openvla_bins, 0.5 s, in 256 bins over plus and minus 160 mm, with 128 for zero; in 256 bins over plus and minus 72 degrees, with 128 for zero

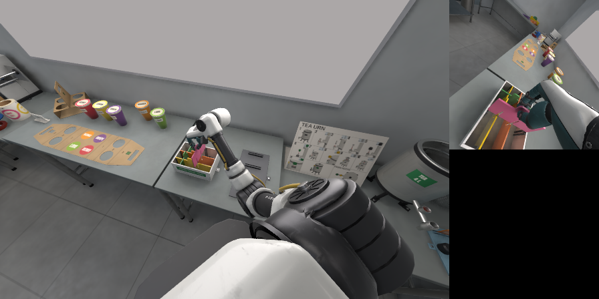R -138 -13 726, -6 62 78, -95 -27 14, 0, tips 15 38 124, 23 52 126, 7 52 125, -10 43 56, -22 42 51. Base. Head -35 50. Camera 742, 0 -63 -77

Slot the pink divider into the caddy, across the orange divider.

129 132 134 132 127 130 0 128 128 128 128 128 128 128 128 128 128 128 128 128 128 128 128 128 128 128 128
